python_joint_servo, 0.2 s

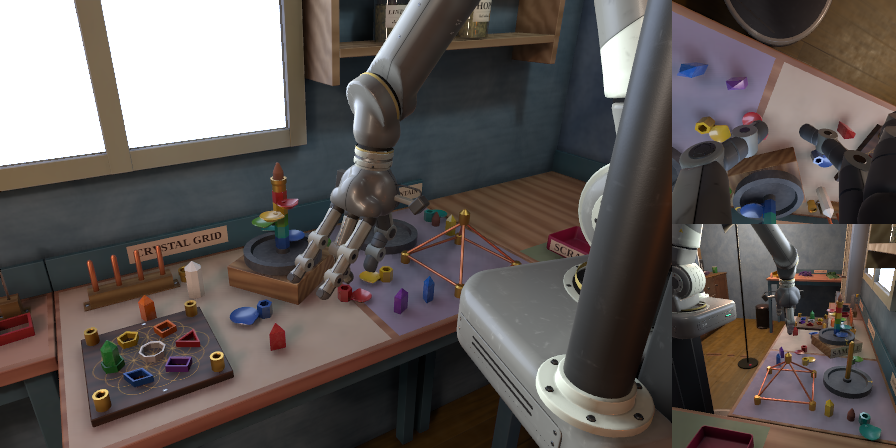R joints -18 12 15 134 -4 37 -105, 375 229 109, -1 11 -99, -56 82 10, 39, tips 0 -32 176, 30 122 159, 0 30 178, -30 122 159. Torso joints 768. Camera -316 446 519, 88 -23 -42, -25 -97 -1
arm.servo_j([-0.314, 0.210, 0.258, 2.332, -0.075, 0.644, -1.838])
arm.gripper.move(0.039)
arm.move_thumb(0.000, -0.032, 0.176)
arm.move_index(0.030, 0.122, 0.159)
arm.move_middle(0.000, 0.030, 0.178)
arm.move_ring(-0.030, 0.122, 0.159)
torso.move(0.768)

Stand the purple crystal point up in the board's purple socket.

arm.servo_j([-0.236, 0.265, 0.229, 2.301, -0.151, 0.758, -2.001])
arm.move_index(0.030, 0.125, 0.156)
arm.move_ring(-0.030, 0.125, 0.156)
